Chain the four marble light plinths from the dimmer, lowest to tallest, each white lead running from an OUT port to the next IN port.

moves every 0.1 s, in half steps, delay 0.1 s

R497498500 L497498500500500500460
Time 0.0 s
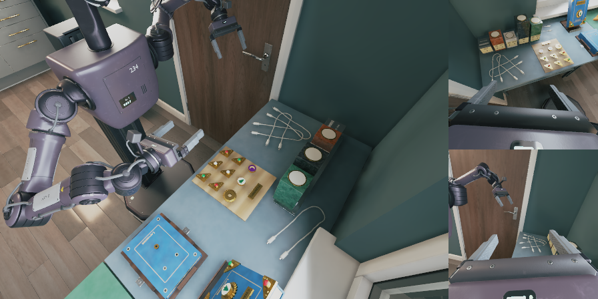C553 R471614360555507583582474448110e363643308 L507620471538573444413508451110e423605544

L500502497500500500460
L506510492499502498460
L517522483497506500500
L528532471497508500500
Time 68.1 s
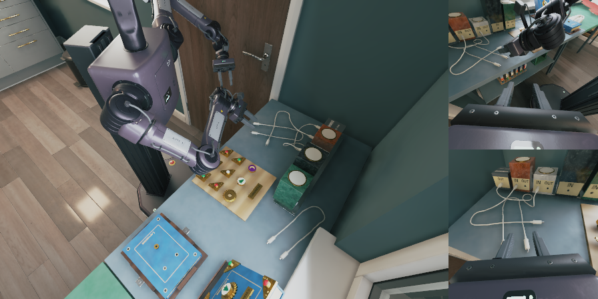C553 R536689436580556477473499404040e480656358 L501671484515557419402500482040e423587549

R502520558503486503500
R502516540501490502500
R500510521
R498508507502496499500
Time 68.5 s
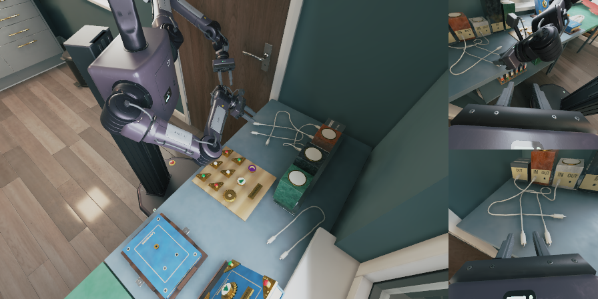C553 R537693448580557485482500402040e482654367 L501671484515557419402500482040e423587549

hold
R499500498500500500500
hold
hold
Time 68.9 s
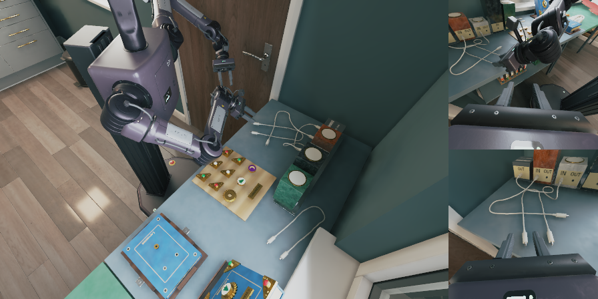C553 R537694449581557486483500401040e482654368 L501671484515557419402500482040e423587549

R500502497500500500495
R503508495500498500487
R506516492
R508522491502498499500
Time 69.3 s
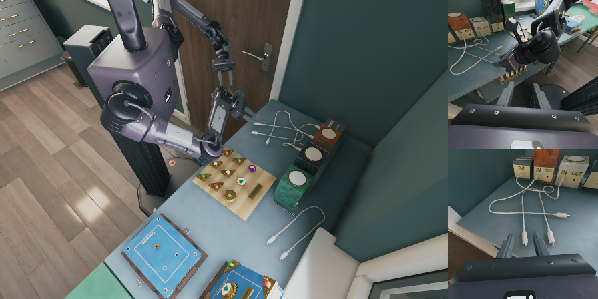C553 R538696449581557486484500401032e482654368 L501671484515557419402500482040e423587549

R506524492
R505520496500498500500
R502514499
R499508498
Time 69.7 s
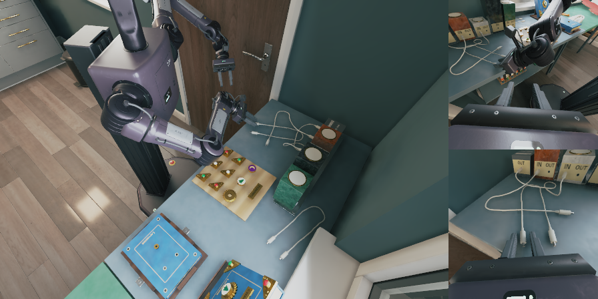C553 R540701448581557488485500401027e483652367 L501671484515557419402500482040e423587549

R499502498
hold
hold
R497498500500500500473
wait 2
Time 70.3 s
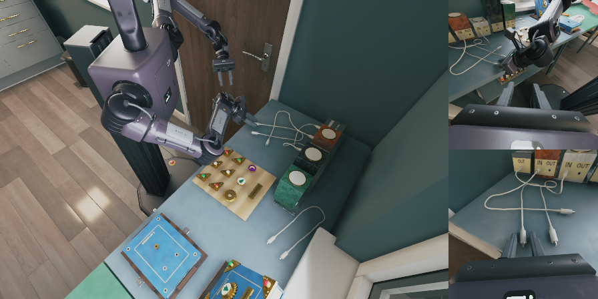C553 R540701448581557488485500401027e483652367 L501671484515557419402500482040e423587549

hold
hold
hold
L499496498
R497492497 L500490494
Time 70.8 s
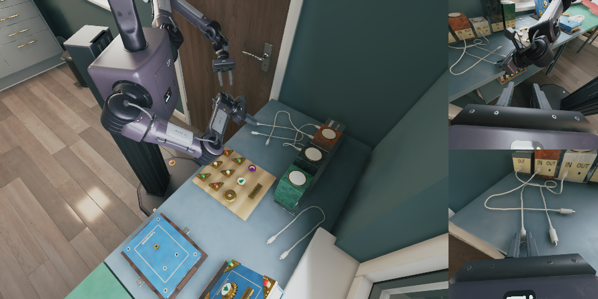C553 R540701448581557488485500401012e483652367 L501671484515557419402500482040e423587549

R497484497 L502480490500504500500
R499472496500498500500 L507464484500508500500e504510505
R500462494500496500500 L513446476500510500500e507514505
R501454492502490499500 L520432465500514500500e519518510
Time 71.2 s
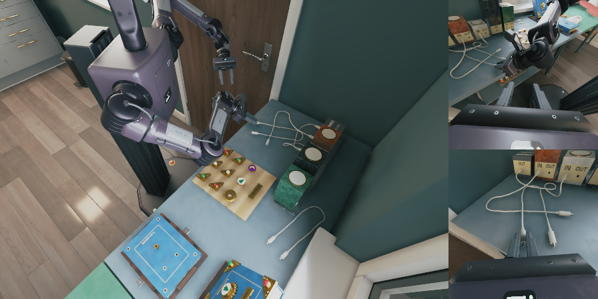C553 R540698448581557488486500401012e483653366 L503666482513557419401500485040e423588549

R501452486502484499500 L525426455500516500500
R504454480500478500500 L533432446500516500500
R505460475500472500500 L536448438500518500500
R507466471500466500500 L541472428500518500500
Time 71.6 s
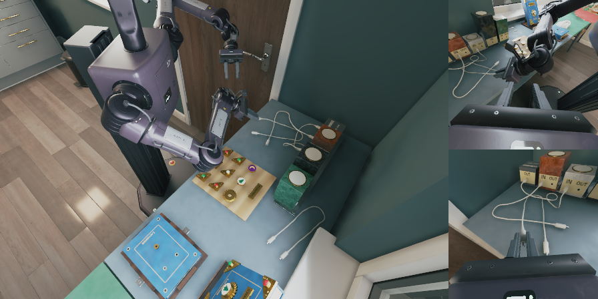C553 R541688445582557498497500400012e483652358 L509651473503557418400500496040e430593552

R506472466500464500500e489478420 L547496423500518500500
R504480465500464500500e485472418 L553516423499518498500
R504484462500464500500 L556530426499518498500
R505490459500464500500 L557542428502518499500
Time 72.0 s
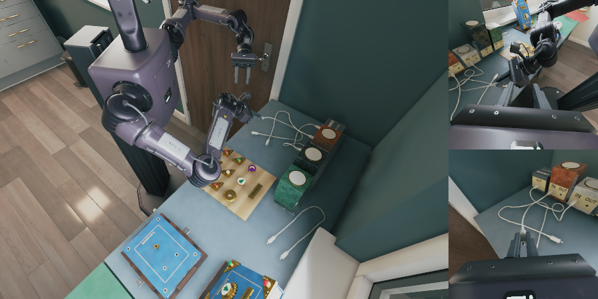C553 R542683438579557519524500403012e481647340 L520650457492557418401500510040e457610552

R505494456500464500500 L558546430502518499500e619566430
R504494455500464500500 L560546431500518500500e607534425
R502494456502462499500 L562546434502518499500e603504420
R501496457503462500500 L562548437502518499500e595482417
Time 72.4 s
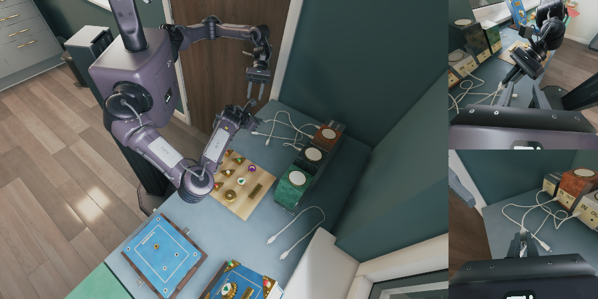C553 R544681429571558540549500413012e476637323 L534660442480557420403500524040e483625538

R501496457501462502500 L560546438502516499500e585470412
R502494456500464500500 L552538440502514499500e571468411
R502494456500464500500 L539530444500512497500e556470418
R501494457500464500500 L521522448499508498500e538484434
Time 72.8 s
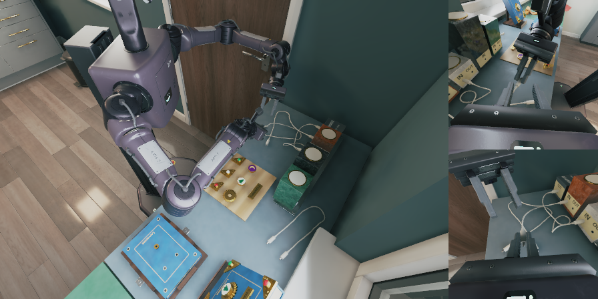C553 R545680419557557559572500430012e468630312 L547670429470557424407499537040e501620519

R500490460500466500500 L508514454500504500500
R498490467500472500500 L496508464
R498490476500476500500 L489500472
R499492483500484500500 L487498482
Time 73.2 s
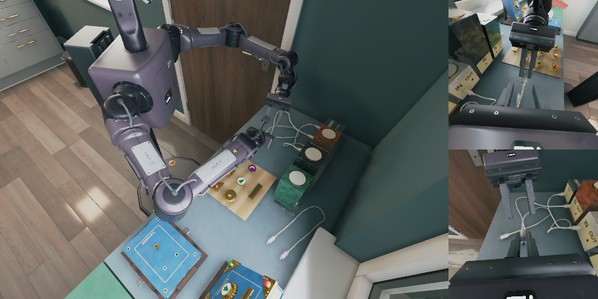C553 R545679410541557571587500450012e464625308 L550674418466558425409500541040e507618509

R498496488500490500500 L491498489
L495500494
hold
hold
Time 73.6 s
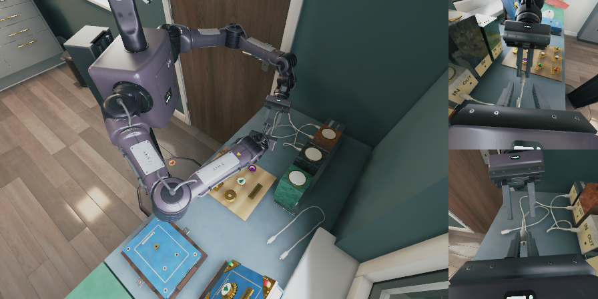C553 R545678407534557575591500458012e464624308 L549674415466558425409500541040e507619508

hold
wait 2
R498498501 L494498502
hold
R498498501
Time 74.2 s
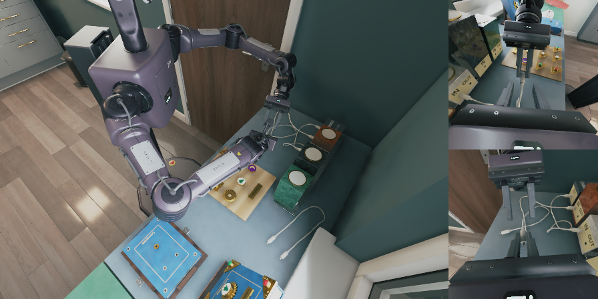C553 R545678408534557574591500458012e464624308 L548674415467557425409500541040e507620509

hold
hold
L497502497500502500495
L495506491500502500487
L493514485
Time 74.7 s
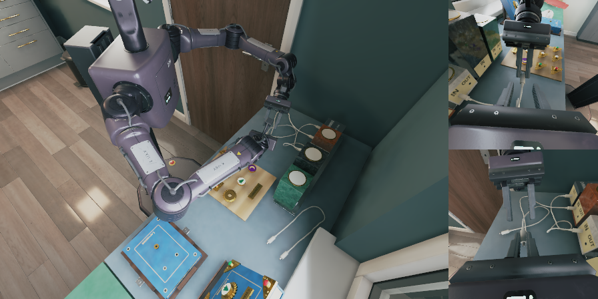C553 R545678408534557574591500458012e464624308 L548674415466557426409500542040e507619508

L492520481500502500500
L492518481
L490514482
L491510487
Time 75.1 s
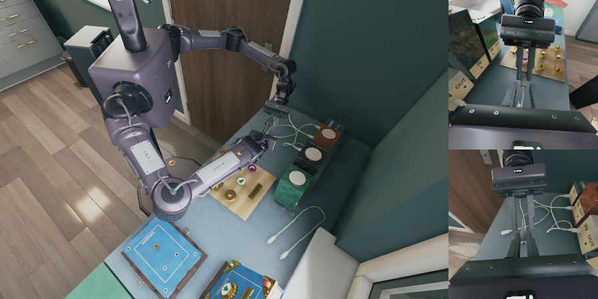C553 R546678408534557574591500458012e464624308 L547678411465557426410500543027e508621505

L494504492
L496500498
hold
L496498501499500498473
hold
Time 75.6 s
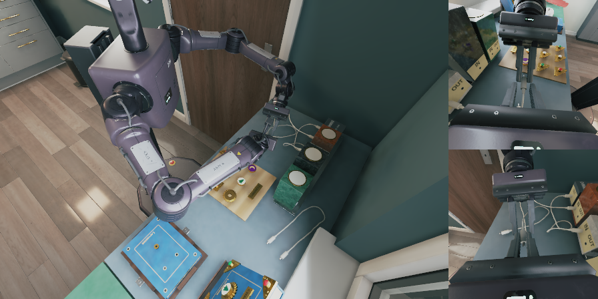C553 R545678408534557574591500458012e464624308 L547680409465557426409500542027e508622504

hold
hold
hold
hold
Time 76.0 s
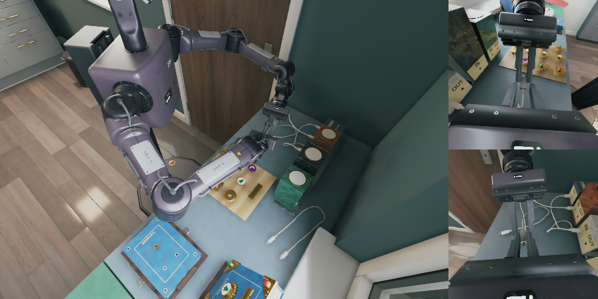C553 R545678408534557574591500458012e464624308 L546680409465557426409500543020e508623505

hold
hold
R498498501500500500515
hold
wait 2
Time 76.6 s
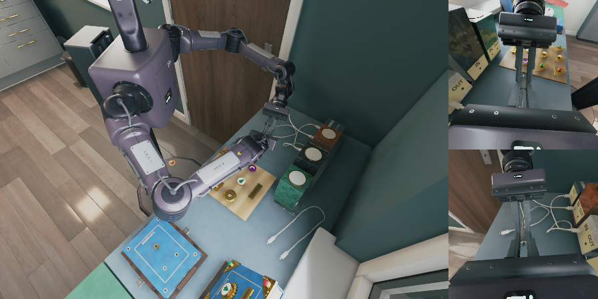C553 R546678408534557574591500458012e464624308 L546680409465557426409500542011e508623505

hold
hold
R496498498 L500500503
R494494492 L502498509
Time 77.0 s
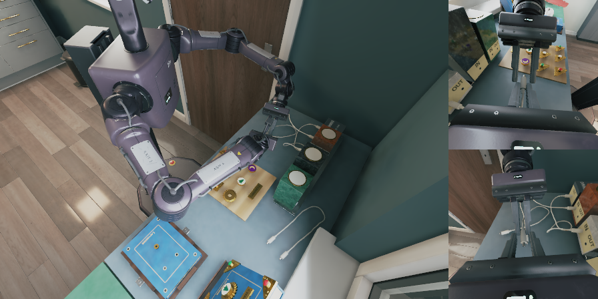C553 R546678408534557574591500458027e464624308 L546680409465557426409501542011e508623505

R490488485 L506498516500498500500
R485482476 L512500521500496500500
R480474470 L519500523500490500500
R474464470 L525500520500482500500
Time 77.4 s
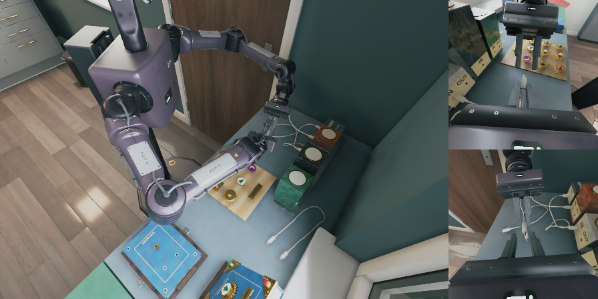C553 R543675403534557574591500458027e461623305 L549680413467557425409500540011e508622506

R472460474500500500514 L529502515500476500500
R475460480 L532502510500470500500
R478468487 L535502504500466500500
R483476496 L535500501500464500500
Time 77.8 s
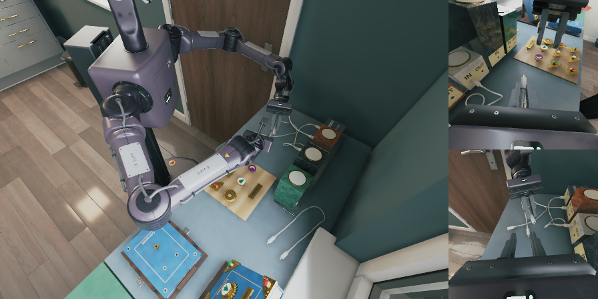C553 R538667398535557574591500458036e454619301 L556680416483557420402500521011e505625511

R490484501 L537500500500462500500
L537498500499464498500
L535498501499464498500
L537498503500464500500
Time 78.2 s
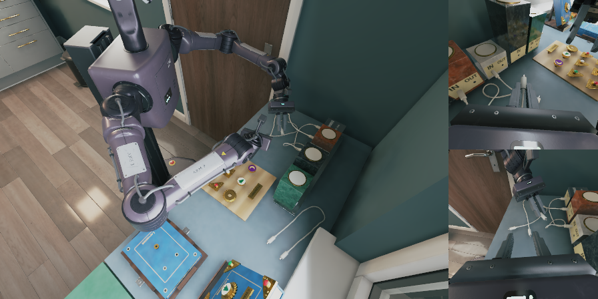C553 R536664398534557574591500458041e452618300 L565681416505557418400500494011e500630517

L537498503500464500500
L537498503499464498500
L535500504499462498500
L535502504500462500500
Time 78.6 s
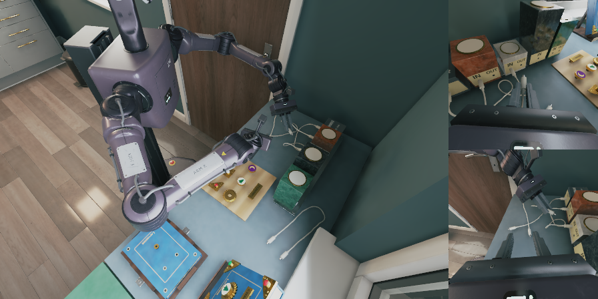C553 R536664398534557574591500458041e452618300 L574681416528557423406500466011e497634519

L535504504500464500500
L532506504502464499500
L529510504502464499500
R497498500 L528514505500466500500
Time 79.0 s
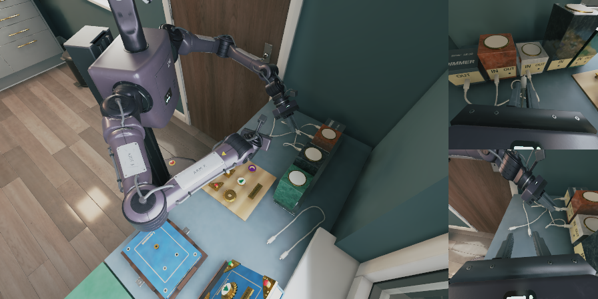C553 R536664398534557574591500458041e452618300 L582682417548557434419500441011e496637519

L527518504499470498500
L524522501499474498500
L521528497500480500500
L520530493502488499500
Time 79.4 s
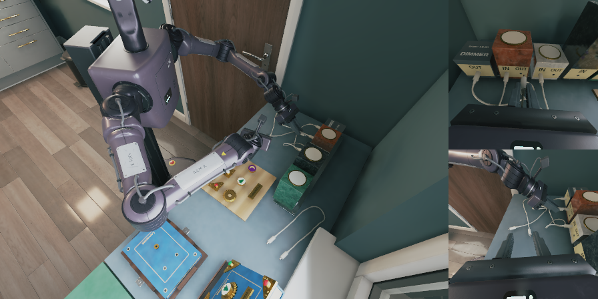C553 R536664398534557574591500458041e452618300 L588687417561557445434500425011e497641516

L516528491502494499500
L511524491
L508518494
L505512496
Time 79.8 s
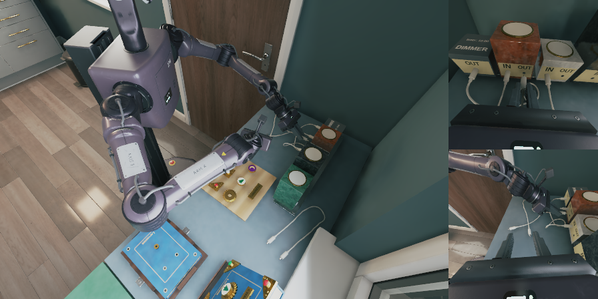C553 R536664398534557574591500458041e452618300 L592693415564557448437501422011e498643510

L502506499
hold
hold
hold
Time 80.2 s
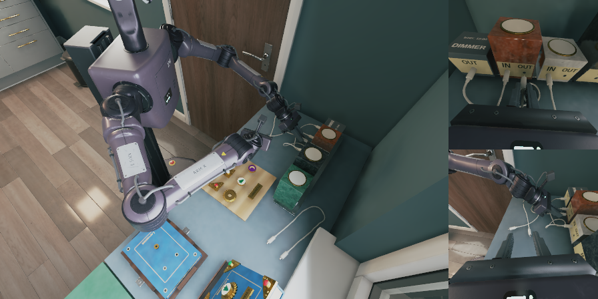C553 R536664398534557574591500458041e452618300 L592695415564557448437501422011e499644509

L500500497
L503502495
L505502493498500501500
L508500491
L511498491
